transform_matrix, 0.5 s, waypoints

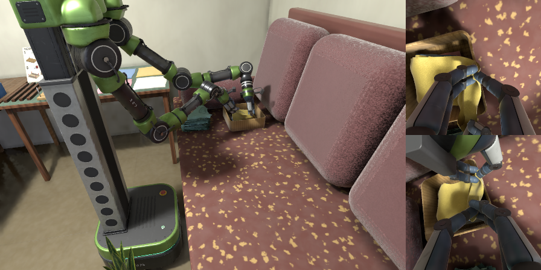R 636 137 827, 63 3 -78, -20 -96 -19, 0, tips 0 0 143, 12 1 146, -12 9 146. L 721 113 803, 19 -8 -98, -32 -95 2, 0, tips 0 10 144, 12 -1 145, -12 -2 146. Base. Camera 322 -1043 1454, 9 83 -55, 99 -14 -5
right matrix: 0.754 -0.200 0.625 0.636 -0.276 -0.961 0.026 0.137 0.596 -0.192 -0.780 0.827; gripper: 0.000; thumb: 0.000 0.000 0.143; index: 0.012 0.001 0.146; middle: -0.012 0.009 0.146
left matrix: 0.930 -0.317 0.187 0.721 -0.306 -0.948 -0.084 0.113 0.204 0.020 -0.979 0.803; gripper: 0.000; thumb: 0.000 0.010 0.144; index: 0.012 -0.001 0.145; middle: -0.012 -0.002 0.146
base: 0.000 0.000 0.000

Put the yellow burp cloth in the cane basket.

right matrix: 0.754 -0.200 0.626 0.638 -0.272 -0.962 0.021 0.153 0.598 -0.187 -0.780 0.822; thumb: 0.000 0.021 0.130; index: 0.012 -0.017 0.136; middle: -0.012 -0.010 0.136
left matrix: 0.929 -0.317 0.192 0.724 -0.310 -0.948 -0.066 0.128 0.204 0.002 -0.979 0.799; thumb: 0.000 -0.013 0.131; index: 0.012 0.015 0.136; middle: -0.012 0.018 0.135
